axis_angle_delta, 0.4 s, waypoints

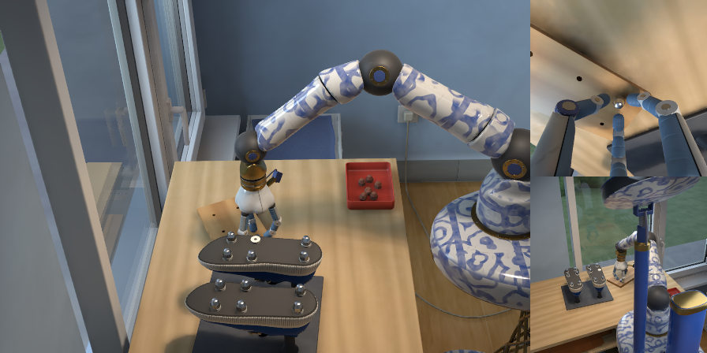R 629 -54 41, 1 0 -100, -44 90 0, 29, tips 0 -23 147, 19 11 147, -20 11 146. Base. Camera 473 1354 1278, 7 -80 -60, -100 -5 -6

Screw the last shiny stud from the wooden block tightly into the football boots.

position: 0.0 -0.1 -1.0; rotation: -0.28 -0.68 -0.68 0.1; gripper: 1.5; thumb: 0.0 0.8 0.0; index: -0.7 -0.4 0.0; middle: 0.6 -0.3 0.0
base: 0.0 0.0 0.0
